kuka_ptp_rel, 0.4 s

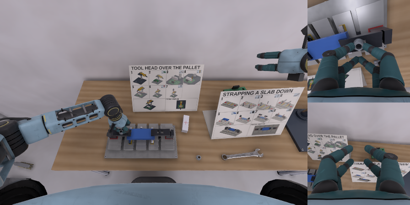R joints -28 71 41 127 66 -62 112, 498 -390 1269, 76 7 -64, 9 -100 0, 24, tips 19 -20 131, 19 20 131, -19 20 131, -19 -20 131. L joints 44 43 -80 98 55 -73 -48, 397 165 911, -2 -3 -100, 25 97 -3, 12, tips 18 14 129, 19 -14 130, -19 -5 130, -19 5 130. Torso joints 902. Base. Head 0 57. Camera 123 -2 1588, 54 0 -84, 0 -100 0

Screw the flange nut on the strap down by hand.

R: GRIP(23.9)
L: PTP_REL {A1 2.53, A2 -0.87, A3 -3.45, A4 0.02, A5 0.94, A6 0.36, A7 -21.13}
L: GRIP(0.6)
